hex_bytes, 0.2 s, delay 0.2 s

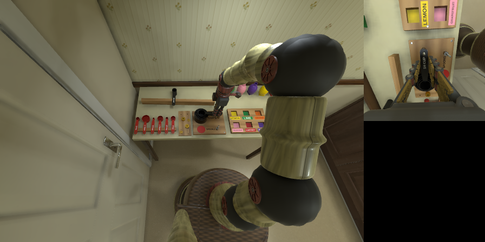R 209 772 467, 0 100 -1, 1 -1 -100, 25. Camera 866, 0 89 46, 100 0 0

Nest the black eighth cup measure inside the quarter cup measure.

7FB7FD7C3800800800C2E
